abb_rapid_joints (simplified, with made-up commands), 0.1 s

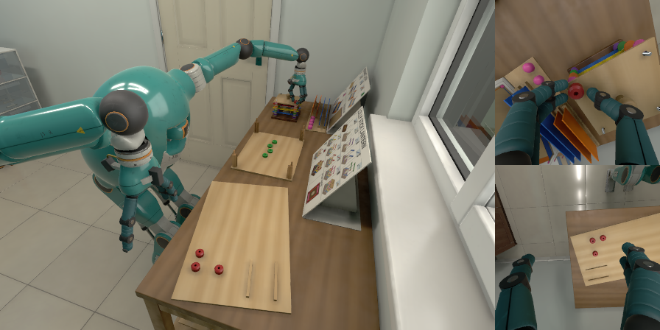R joints 116 122 -68 111 113 -104 -70, 365 -471 251, 0 0 -100, 0 100 0, 126, tips 0 -75 146, 12 74 147, -12 74 147. L joints 130 96 -119 54 -63 81 126, 501 644 125, 1 0 -100, -84 55 -1, 27, tips 0 23 145, 12 -22 146, -12 -22 146. Torso joints 346. Base. Camera 673 -791 666, -24 79 -57, 95 31 3
T_ROB_R: MoveAbsJ [116.3,122.1,-67.6,110.8,112.9,-103.9,-70.0], v10, fine, tool0;
T_ROB_R: g_MoveTo 126.1;
T_ROB_R: Set_thumb [0.0,-74.9,145.6];
T_ROB_R: Set_index [11.5,73.7,146.7];
T_ROB_R: Set_middle [-11.5,73.6,146.7];
T_ROB_L: MoveAbsJ [129.5,95.7,-118.6,54.4,-62.9,81.2,126.3], v10, fine, tool0;
T_ROB_L: g_MoveTo 27.3;
T_ROB_L: Set_thumb [0.0,22.6,145.4];
T_ROB_L: Set_index [11.5,-21.7,146.3];
T_ROB_L: Set_middle [-11.5,-21.8,146.3];
Set_torso [345.6];
Set_base [0.0,0.0,0.0];

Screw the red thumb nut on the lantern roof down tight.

T_ROB_L: MoveAbsJ [130.9,95.7,-120.5,54.5,-62.1,80.8,154.2], v80, fine, tool0;
T_ROB_L: g_MoveTo 19.4;
T_ROB_L: Set_thumb [0.0,17.6,145.3];
T_ROB_L: Set_index [11.5,-17.7,146.3];
T_ROB_L: Set_middle [-11.5,-17.8,146.3];
